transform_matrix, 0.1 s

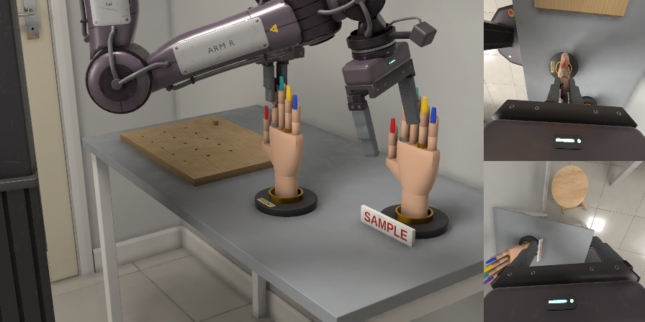R 449 -367 1024, 23 -8 -97, -85 -51 -16, 110. L 428 67 980, 0 0 -100, 97 24 0, 16. Base. Camera -64 -1261 1346, 28 90 -34, 95 -31 -2
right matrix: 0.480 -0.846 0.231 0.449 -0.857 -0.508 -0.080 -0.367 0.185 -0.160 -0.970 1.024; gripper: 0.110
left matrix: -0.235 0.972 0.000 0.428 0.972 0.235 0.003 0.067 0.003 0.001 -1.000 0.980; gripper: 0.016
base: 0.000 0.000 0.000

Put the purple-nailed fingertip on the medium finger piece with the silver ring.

right matrix: 0.480 -0.846 0.231 0.449 -0.858 -0.508 -0.079 -0.367 0.185 -0.160 -0.970 1.024
left matrix: -0.235 0.972 0.000 0.428 0.972 0.235 0.003 0.067 0.003 0.001 -1.000 0.978; gripper: 0.000
